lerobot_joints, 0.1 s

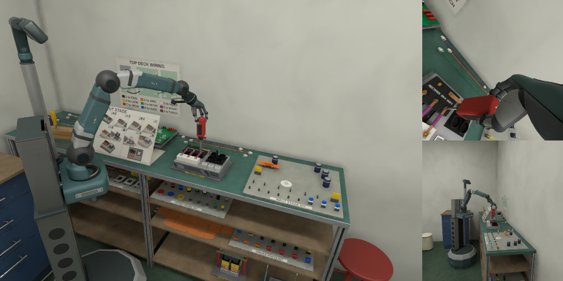R joints -3 21 86 33 -33, 687 31 280, 14 -32 -94, 88 48 -3, 37, tips 20 18 125, 25 68 126, 6 72 125. Torso joints 608. Base. Camera 14 -1179 867, 47 76 -45, 86 -50 4
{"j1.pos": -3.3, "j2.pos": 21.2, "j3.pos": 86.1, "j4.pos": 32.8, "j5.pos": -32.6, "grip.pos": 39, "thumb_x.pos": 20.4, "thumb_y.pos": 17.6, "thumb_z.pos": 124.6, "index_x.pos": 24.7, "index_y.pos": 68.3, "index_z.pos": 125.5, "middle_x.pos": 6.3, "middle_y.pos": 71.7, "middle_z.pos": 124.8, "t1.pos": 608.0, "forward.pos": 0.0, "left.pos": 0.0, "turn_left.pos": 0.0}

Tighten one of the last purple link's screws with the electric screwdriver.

{"j1.pos": -3.1, "j2.pos": 21.7, "j3.pos": 86.3, "j4.pos": 32.7, "j5.pos": -32.6, "grip.pos": 23, "thumb_x.pos": 23.2, "thumb_y.pos": 57.8, "thumb_z.pos": 109.5, "index_x.pos": 20.8, "index_y.pos": 47.5, "index_z.pos": 118.6, "middle_x.pos": 5.2, "middle_y.pos": 53.8, "middle_z.pos": 118.0, "t1.pos": 607.6, "forward.pos": -0.1, "left.pos": 0.0, "turn_left.pos": 0.0}
